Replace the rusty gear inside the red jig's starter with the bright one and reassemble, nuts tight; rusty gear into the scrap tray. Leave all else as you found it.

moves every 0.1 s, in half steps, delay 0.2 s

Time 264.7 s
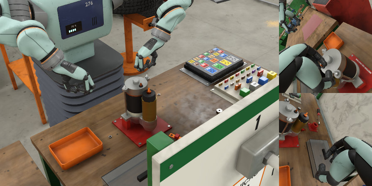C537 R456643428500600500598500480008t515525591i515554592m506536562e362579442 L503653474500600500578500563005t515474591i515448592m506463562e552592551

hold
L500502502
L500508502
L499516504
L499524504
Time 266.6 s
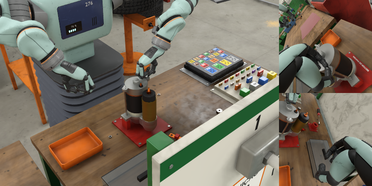C537 R455643428500600500598500480008t515525591i515554592m506536562e362579442 L503661474500600500578500563000t515471591i515452592m506463560e553596550

L501498504500486500500m500500497
L499498504500470500500
L501498504500452500500
L502498502500440500500m500500498
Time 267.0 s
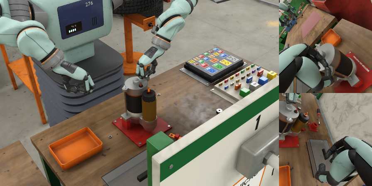C537 R456643428500600500598500480008t515525591i515554592m506536562e362579442 L503661474500600500573500569000t515470591i516452592m506463556e552593550

L501498504500434500500
R502498502 L501498504502430500500e480464490
L501498504500424500500m500499498
L501498504498414500500
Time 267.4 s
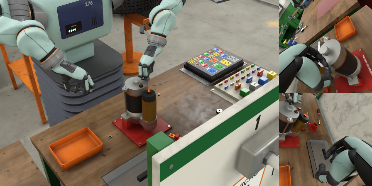C537 R455643428501600500598500480008t515525591i515554592m506536562e362579442 L503661474500600500535499594000t514470591i516452592m506463554e547581549

L501498504498404500500
L501498504498400500500
L501498504500398500500
L501498504500398500500e413456424
